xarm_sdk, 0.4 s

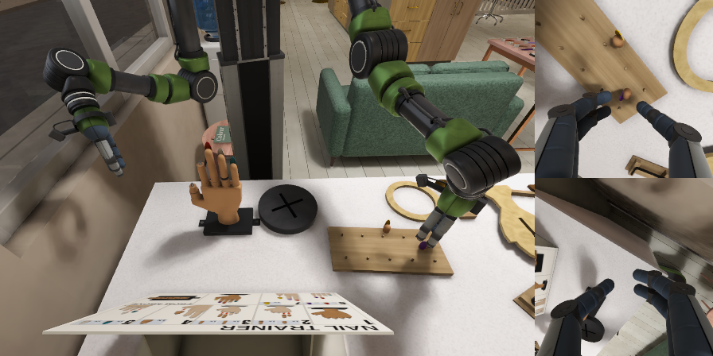R 353 -450 173, 20 7 -98, -92 -33 -21, 25, tips 0 -22 146, 12 21 147, -12 21 147. L 688 243 73, 6 -12 -99, -41 90 -14, 33, tips 0 26 145, 12 -24 146, -12 -25 147. Camera 920 -194 584, -70 16 -69, 26 97 -3
right.set_servo_cartesian([353.0, -449.7, 172.8, -168.1, -0.1, -70.5])
right.set_gripper_position(172)
right.move_thumb(0.0, -21.9, 145.7)
right.move_index(11.5, 20.7, 146.5)
right.move_middle(-11.5, 20.7, 146.5)
left.set_servo_cartesian([687.7, 242.8, 72.9, -172.1, 0.1, -155.5])
left.set_gripper_position(226)
left.move_thumb(0.0, 26.0, 145.4)
left.move_index(11.5, -24.5, 146.3)
left.move_middle(-11.5, -24.7, 146.5)

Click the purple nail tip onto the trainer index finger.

right.set_servo_cartesian([353.0, -449.8, 172.8, -168.1, -0.1, -70.5])
right.set_gripper_position(173)
right.move_thumb(0.0, -21.7, 145.9)
right.move_index(11.5, 20.6, 146.7)
right.move_middle(-11.5, 20.6, 146.7)
left.set_servo_cartesian([687.7, 243.5, 66.9, -172.0, 0.3, -155.1])
left.set_gripper_position(225)
left.move_thumb(0.0, 26.2, 145.1)
left.move_index(11.5, -24.4, 146.3)
left.move_middle(-11.5, -25.0, 146.5)
